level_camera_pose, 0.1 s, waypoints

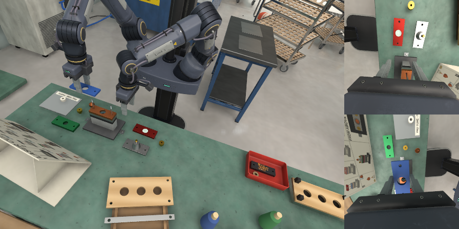R -277 551 619, 0 100 0, 31 0 95, 43. L -94 617 593, 0 100 0, -31 0 -95, 58. Base. Camera 1576, 11 73 68, 99 -16 0
R431638405500600500531500595043 L476654398500600500469500405058 B500500500

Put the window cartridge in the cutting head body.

R445643402500600500531500595033 L493665397500600500469500405058 B501501500
